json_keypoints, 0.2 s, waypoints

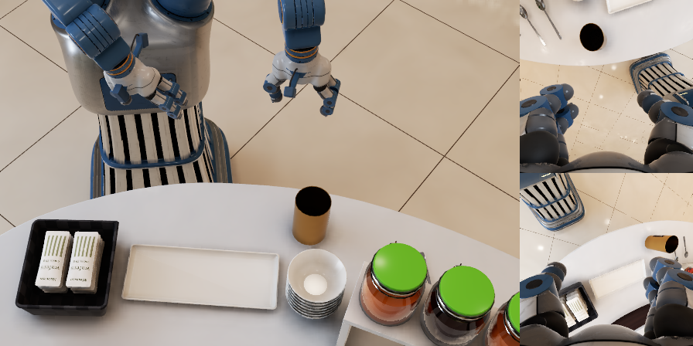R 462 46 309, -6 34 -94, 47 84 28, 101, tips 0 -62 118, 15 62 119, -15 62 119. L 504 338 337, 7 6 -100, -35 -93 -8, 76, tips 0 50 116, 15 -49 117, -15 -49 117. Camera 1421 135 1436, -56 8 -82, 11 99 2
{"right": {"points": [469.0, 5.3, 422.0, 433.7, -4.8, 292.7, 490.1, 97.1, 326.2], "thumb": [0.0, -61.8, 117.6], "index": [15.3, 62.0, 118.7], "middle": [-15.3, 62.0, 118.7]}, "left": {"points": [496.2, 330.4, 456.2, 487.6, 293.0, 332.8, 521.0, 382.5, 340.6], "thumb": [0.0, 49.8, 116.0], "index": [15.2, -48.6, 117.4], "middle": [-15.2, -48.6, 117.4]}}

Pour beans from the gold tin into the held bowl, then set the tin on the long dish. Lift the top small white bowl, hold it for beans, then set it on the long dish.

{"right": {"points": [469.3, 20.3, 395.7, 425.2, 31.0, 267.4, 505.2, 121.0, 311.5], "thumb": [0.0, -66.4, 116.0], "index": [15.3, 64.8, 117.2], "middle": [-15.3, 64.8, 117.2]}, "left": {"points": [510.8, 326.5, 435.6, 506.7, 303.3, 312.3, 541.6, 368.0, 321.2], "thumb": [0.0, 37.8, 116.0], "index": [15.2, -36.6, 117.4], "middle": [-15.2, -36.6, 117.4]}}
